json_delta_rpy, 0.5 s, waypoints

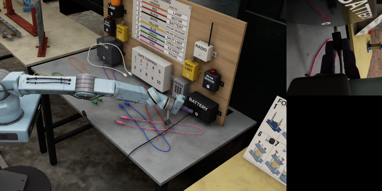R 941 -29 56, 93 -21 -32, 25 -30 92, 12. Base. Camera 623 -1336 1004, 6 84 -55, 100 -4 5

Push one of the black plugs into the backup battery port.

{"arm": {"position": {"x": 9.9, "y": 1.9, "z": -18.6}, "rotation": {"roll": -1.1, "pitch": -0.9, "yaw": 0.0}, "grip": 0.00}}
